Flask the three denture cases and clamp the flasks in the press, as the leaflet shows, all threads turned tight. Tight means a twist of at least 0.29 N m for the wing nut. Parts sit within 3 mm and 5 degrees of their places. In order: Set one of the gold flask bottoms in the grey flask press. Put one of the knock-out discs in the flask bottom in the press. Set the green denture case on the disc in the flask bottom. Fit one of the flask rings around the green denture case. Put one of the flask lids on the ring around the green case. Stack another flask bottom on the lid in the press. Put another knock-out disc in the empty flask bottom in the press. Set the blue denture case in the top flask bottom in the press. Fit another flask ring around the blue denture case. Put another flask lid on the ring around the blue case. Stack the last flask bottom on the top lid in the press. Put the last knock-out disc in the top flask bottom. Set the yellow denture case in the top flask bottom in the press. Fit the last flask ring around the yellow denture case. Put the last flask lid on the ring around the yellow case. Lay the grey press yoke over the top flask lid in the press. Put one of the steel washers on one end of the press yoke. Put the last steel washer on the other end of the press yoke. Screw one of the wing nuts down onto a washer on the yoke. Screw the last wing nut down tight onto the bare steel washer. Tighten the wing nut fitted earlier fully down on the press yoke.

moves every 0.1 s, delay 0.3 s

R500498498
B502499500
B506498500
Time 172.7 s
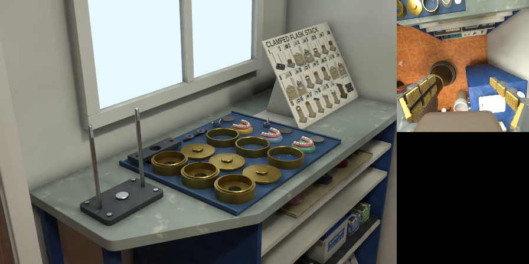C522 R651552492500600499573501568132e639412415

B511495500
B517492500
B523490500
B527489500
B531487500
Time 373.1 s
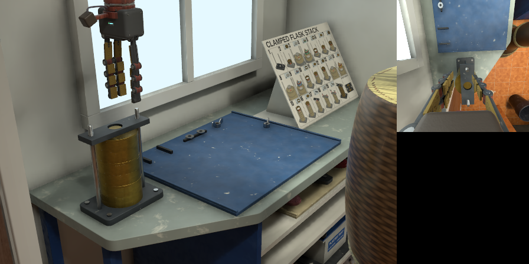C522 R459578502499600499574500433043e534442468

R519523541
R519525541
R519526540
R518525540
R518525540
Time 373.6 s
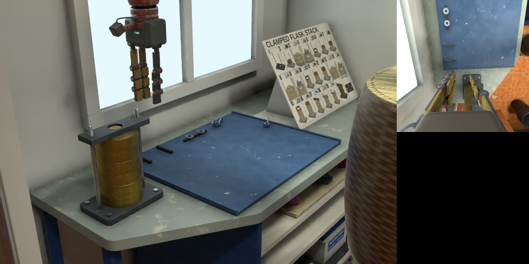C522 R469590525500600499574499433039e535451482

R518525540
R518525540
R518525541
R518525540
R517526538
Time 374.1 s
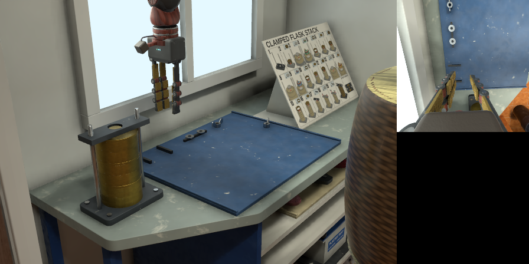C522 R479605546500600499574499433039e537464497

R516526535
R513523527
R508517516502500500500
R503509507
R501503501
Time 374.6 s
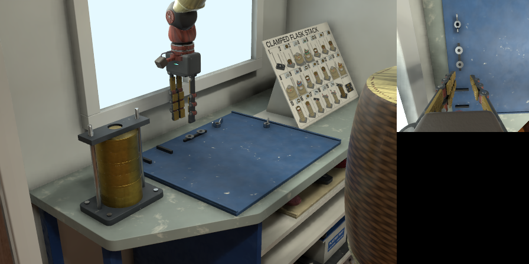C522 R488620567500600498574499433039e540480509

hold
hold
hold
R501503500
R501509500
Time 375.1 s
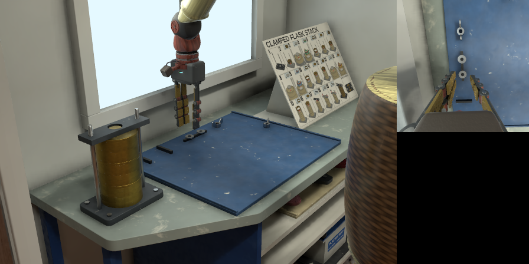C522 R489624570500600500574500433039e540482510

R501515499
R501517500
R501513500
R501508499
R501502499500500501500
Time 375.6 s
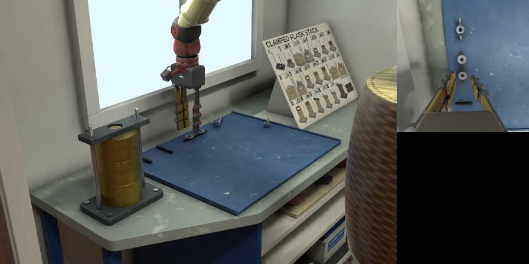C522 R489630570500600500574500433039e539487511

hold
hold
R501498500500500500461
hold
hold
